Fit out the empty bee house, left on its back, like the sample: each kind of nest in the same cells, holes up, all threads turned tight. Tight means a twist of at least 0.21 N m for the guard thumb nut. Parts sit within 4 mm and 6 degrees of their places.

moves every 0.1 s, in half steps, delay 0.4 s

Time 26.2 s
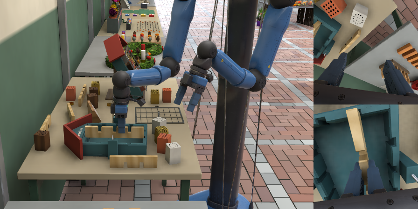C521 R468680623500600500501500400013e518622684 L529635590464591477555501416072e609621641

R500508500
hold
hold
R500498500500502500517 L505492494497498501500
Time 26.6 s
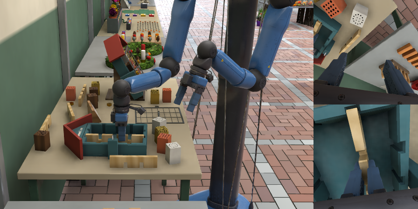C521 R468688623500600500502500400013e518621684 L529635590464591478555501416072e609621641

L510482487497496503500
L522466477495494506500
L532452464492490507500
L541438450489484510500
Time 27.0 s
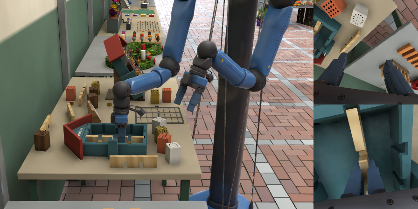C521 R468689623500600500502500400013e518621684 L529635590464591477555501416072e609622641

L547426440488482512500
L553420438487482514500
R500498500 L553418438487480514500
R500488500 L550420439487480514500
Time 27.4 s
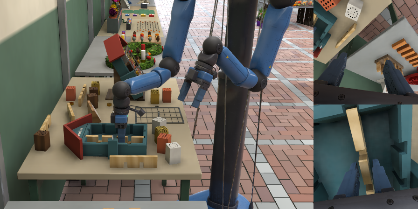C521 R468689623500600500501500400030e518621684 L535626583461587470560499420072e610621639

R501476503 L549424441487482514500
R498458510502502501500 L544432448489484510500
R491442520502506501507 L536444460491486509500
R479438541502512501500 L523462473493490506500
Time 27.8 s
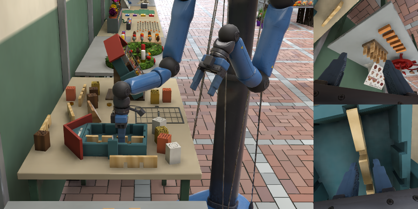C521 R468689623500600500501500400030e518621684 L545610571458580458570499428072e610621635

R465444565503520503500 L514478484495494502500
R453460586505528504500 L505490494497498501500
R449474602505532504500
R446480607505532504500
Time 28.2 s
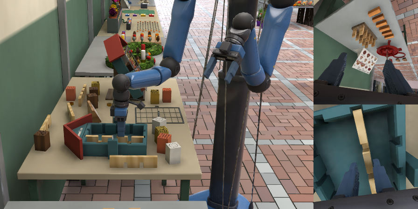C521 R466678626500600501497501400030e519622687 L556594559457572446579501438072e608618626

R444482606505532504500
R445482605506534505500
R445482605506534505500
R444482606506532505500
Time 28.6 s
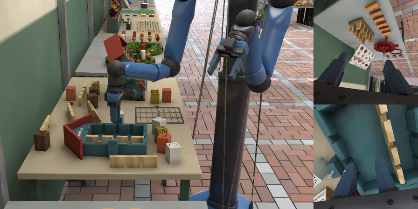C521 R457670643497600503479502402037e520623692 L557592558457571444580500440072e608617625

R444482606506532505500 L500498500
R444482606506534505500
R446482607506534505500
R446482607504534506500
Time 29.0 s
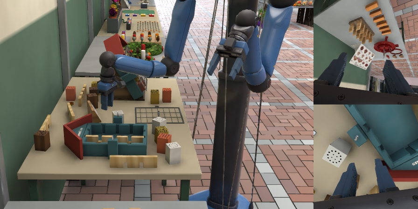C521 R445666667495600507455504411037e518624696 L557592558457571444580500440072e608617626

R444482606506534507500
R444482606506532505500
R444482606505532504500
R444480606506534505500
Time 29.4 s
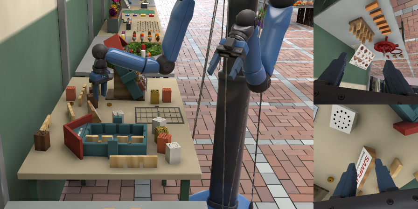C521 R433662690495599512433506426037e512622700 L557592558457571444580500439072e608617625

R446480607506534505500
R446480607506532507500
R447480605506532507500
R447480605505534504500
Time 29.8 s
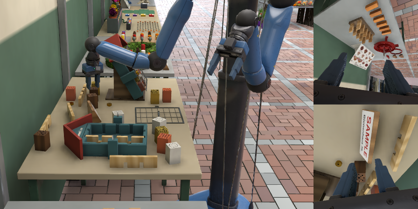C521 R421658714495598517416505445037e502619705 L557592558457571444580500439072e608617625

R449480602505532504500
R453484588505528504500
R462486573505522504500
R474488552503516503500
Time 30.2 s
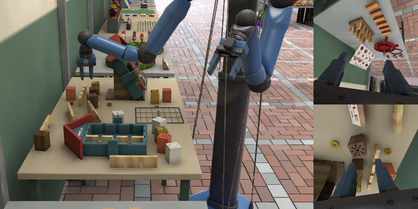C521 R408653741496597522404503472037e485610715 L557592558457571444580500439072e608617625

R484492530503510503500
R492496512
hold
R500500500500500500500
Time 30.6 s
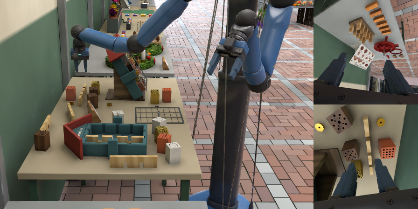C521 R399650760499597525400501492037e475600723 L556592558457571444580500439072e608617625

hold
hold
hold
hold
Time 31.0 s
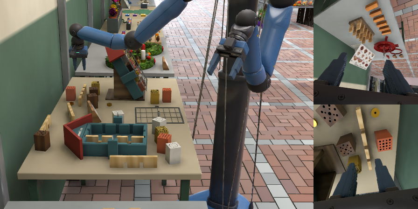C521 R397649763499596526400500495037e474599724 L557592558457571444580500440072e608617625

R501500498
R499500497
hold
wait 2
R500502500 L502504501
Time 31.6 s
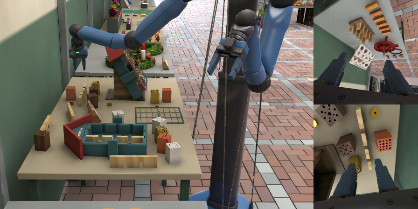C521 R397650762499596526400500495037e474599724 L557592558457571444580500440072e608617625

R500514500e500516500 L502516501e502516501
R502530501e500534500 L500530500e498532499
R503544499e502542501 L500542500e502542501
R498550499e500540500 L498550499e507544508
R498546499e500540500 L500546500e504542506
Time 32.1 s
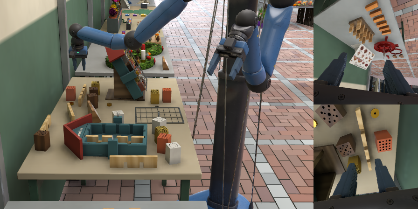C521 R397650762499596526400500495037e474599724 L557592558457571444580500440072e608618626

R500538500e500540500 L500540500e502540501
R502534501e500540500 L502536501e499538497
R502536501e500540500 L502536501e499540497
R500540500e500540500 L500538500e500540500
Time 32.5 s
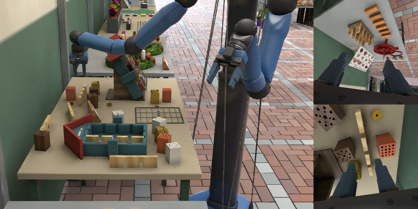C521 R397659762499596526400500495037e474607723 L557602558457571444580500440072e609626627

R500534500e500540500 L500534500e497538497
R500520500e500534500 L500520500e493528490
hold
hold
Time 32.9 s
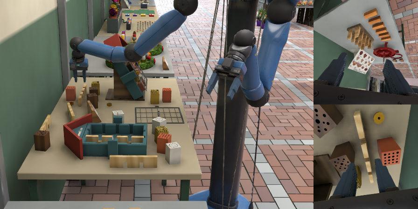C521 R397669762499596526400500495037e474618723 L557612558457571444580500440072e609637627

hold
hold
hold
R499508502500500500489
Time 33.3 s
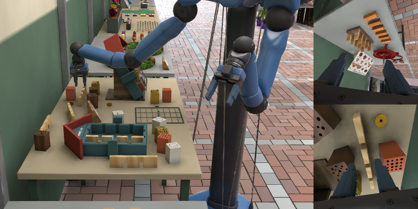C521 R397673762499596526400500495037e474623723 L556615558457571444580500440072e608641625

R500520504
R500534509
R500548513
R501554516
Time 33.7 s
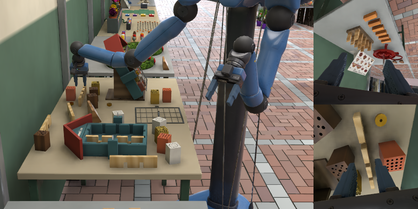C521 R397673762499596526400500495037e474622724 L557615558457571444580500440072e608641625

R501554516
R499540511
R499522506
R501510503
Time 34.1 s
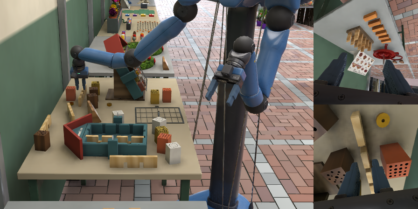C521 R397682765499596526400500495026e473621725 L557615558457571444580500440072e608641625

R502504501500500500474
R500502500
R499502502
hold
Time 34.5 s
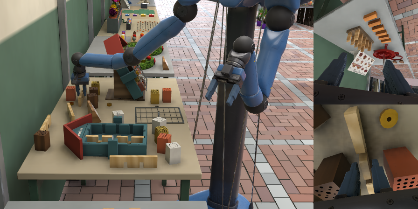C521 R397690767499596526400500495026e472620726 L557615558457571444580500440072e608641625

hold
hold
hold
R500496500 L500496500
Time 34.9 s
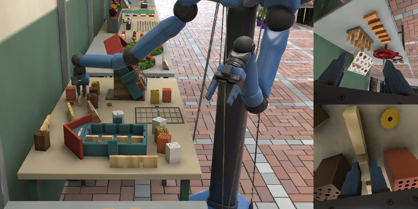C521 R397690767499596526400500495014e472620726 L557615558457571444580500440072e608641625

R500482500e500484500 L500482500e500484500
R500466500e500466500 L500466500e502466501
R500452500e502458501 L502454501e499456497
R502448501e503462499 L502450501e496456494
R502452501e502462501 L502452501e498458495
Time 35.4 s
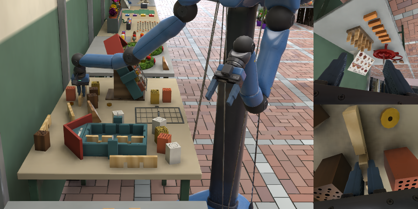C521 R397689767499597526400500495013e472619726 L556614558457571444580500440072e608639625

R500460500e500460500 L500460500e500460500
R500466500e500460500 L500468500e505464504
R500478500e497464501 L500480500e508472510
hold
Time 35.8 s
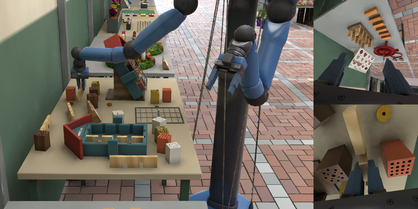C521 R397678767499597526400500495013e472610726 L557603558457571444580500440072e607630624

hold
hold
hold
hold
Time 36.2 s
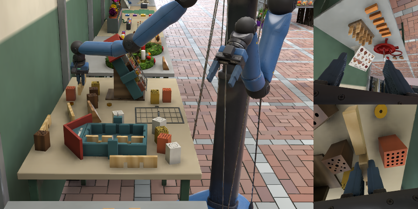C521 R397673767499597526400500495013e472602726 L557598558457571444580500440072e608624626

R501488498
R502474496
R507458490500496500500
R512448479500492500500
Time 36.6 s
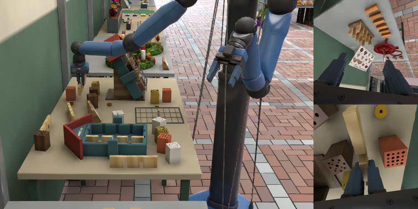C521 R397673767499597526400500495013e472603726 L556599558457571444580500440072e608624625

R525452454500484500500
R538464432500476500500
R549480413501470498500
R555494400501466498500
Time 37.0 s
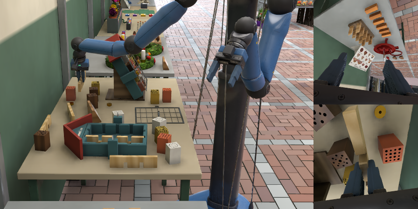C521 R398667765498597526400500493013e474605725 L556598558457571444580500440072e608624625

R559500397500464500500
R559502397498464499500
R558502394499464497500
R558502394501464498500
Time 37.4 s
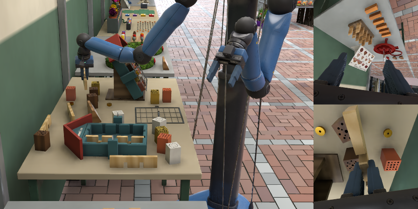C521 R408660746492596525405500470013e489619715 L557599558457571444580500440072e608624625

R558500394500464500500
R558500393498464499500
R557502392498464499500
R558502394500464500500
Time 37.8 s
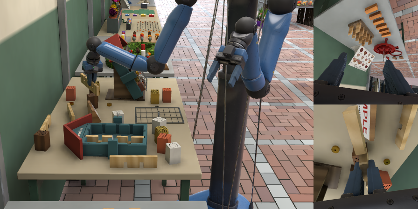C521 R419660726486596522415500448013e502625708 L557598558457571444580500440072e608624625

R558502394500462500500
R558502393498462499500
R558502393498464499500
R558500393500464500500
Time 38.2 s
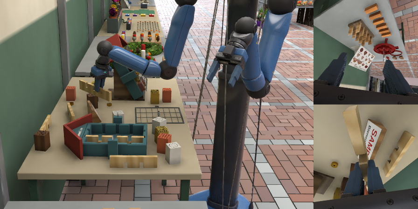C521 R432660702481596518432500426013e516630703 L557599558457571444580500440072e608624625

R557500392500462500500
R557502392499462497500
R558502393499464497500
R558504394498464499500
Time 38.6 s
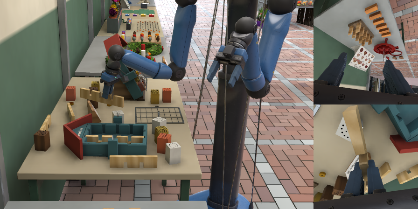C521 R447660675476596511459500409013e528632701 L557598558457571444580500440072e608624625

R553516405498468499500
R543530421498474499500
R528544445498482499500
R515552467500488500500
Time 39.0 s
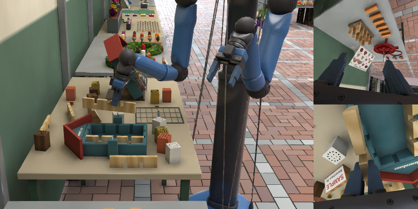C521 R460660652474596504486500401013e530632700 L557599558457571444580500440072e608624625

R507544485
R503530495
R503514499
R502504501
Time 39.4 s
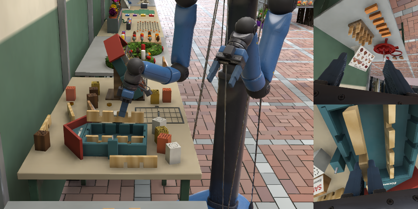C521 R466668640474597500500500400013e531632699 L557599558457571444580500440072e608624625

hold
hold
R499504502
R501510503
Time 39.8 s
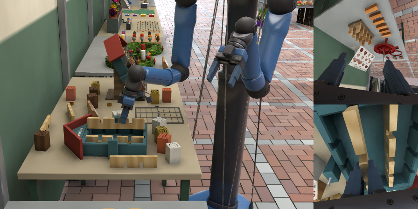C521 R467673639474597500501500400013e531632700 L557598558457571444580500440072e608624625

R502514501
R500516500
R500526500
R500536500
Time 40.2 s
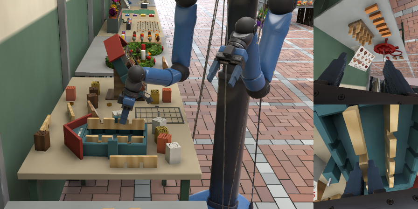C521 R467675639474597500501500400013e532632700 L557599558457571444580500440072e608624625

R500540500
R500538500
R500528500
R502518501
